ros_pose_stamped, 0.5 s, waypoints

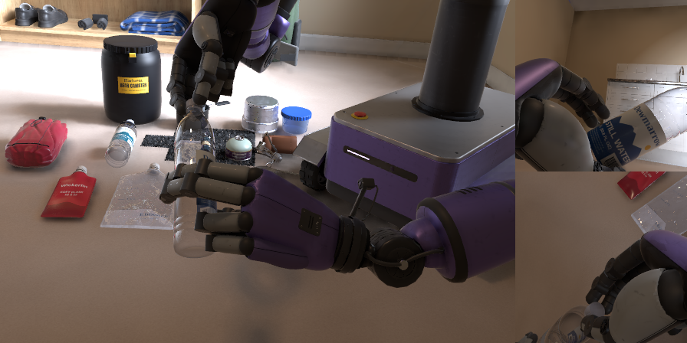R 844 -132 425, 56 62 -54, 7 -69 -72, 19, tips 31 59 217, 42 105 220, 11 103 218, -18 75 98, -39 73 89. L 962 13 315, 33 -90 -29, -68 -1 -73, 89, tips 26 -22 217, 41 -137 219, 11 -138 219, -17 -70 111, -38 -69 101. Camera 1433 587 755, -65 -61 -45, -70 71 7
right_pose: {position: {x: 0.8442, y: -0.1320, z: 0.4254}, orientation: {x: -0.875, y: 0.085, z: -0.286, w: 0.382}}
right_gripper: {position: 0.0189}
right_thumb: {thumb_x: 0.0313, thumb_y: 0.0590, thumb_z: 0.2172}
right_index: {index_x: 0.0421, index_y: 0.1050, index_z: 0.2199}
right_middle: {middle_x: 0.0107, middle_y: 0.1031, middle_z: 0.2182}
right_ring: {ring_x: -0.0176, ring_y: 0.0753, ring_z: 0.0978}
right_little: {little_x: -0.0388, little_y: 0.0730, little_z: 0.0888}
left_pose: {position: {x: 0.9622, y: 0.0131, z: 0.3147}, orientation: {x: 0.403, y: -0.695, z: 0.587, w: 0.100}}
left_gripper: {position: 0.0894}
left_thumb: {thumb_x: 0.0265, thumb_y: -0.0219, thumb_z: 0.2175}
left_index: {index_x: 0.0414, index_y: -0.1375, index_z: 0.2193}
left_middle: {middle_x: 0.0107, middle_y: -0.1376, middle_z: 0.2194}
left_ring: {ring_x: -0.0174, ring_y: -0.0701, ring_z: 0.1110}
left_little: {little_x: -0.0379, little_y: -0.0694, little_z: 0.1011}

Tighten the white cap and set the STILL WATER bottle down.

right_pose: {position: {x: 0.8441, y: -0.1320, z: 0.4256}, orientation: {x: -0.875, y: 0.085, z: -0.285, w: 0.383}}
right_gripper: {position: 0.0036}
right_thumb: {thumb_x: 0.0303, thumb_y: 0.0796, thumb_z: 0.2107}
right_index: {index_x: 0.0391, index_y: 0.0906, index_z: 0.2153}
right_middle: {middle_x: 0.0107, middle_y: 0.0969, middle_z: 0.2157}
right_ring: {ring_x: -0.0178, ring_y: 0.0755, ring_z: 0.0971}
right_little: {little_x: -0.0379, little_y: 0.0728, little_z: 0.0891}
left_pose: {position: {x: 0.9345, y: 0.0770, z: 0.3343}, orientation: {x: 0.403, y: -0.695, z: 0.587, w: 0.100}}
left_gripper: {position: 0.0863}
left_thumb: {thumb_x: 0.0265, thumb_y: -0.0253, thumb_z: 0.2175}
left_index: {index_x: 0.0413, index_y: -0.1375, index_z: 0.2193}
left_middle: {middle_x: 0.0106, middle_y: -0.1380, middle_z: 0.2189}
left_ring: {ring_x: -0.0175, ring_y: -0.0702, ring_z: 0.1154}
left_little: {little_x: -0.0365, little_y: -0.0684, little_z: 0.1038}
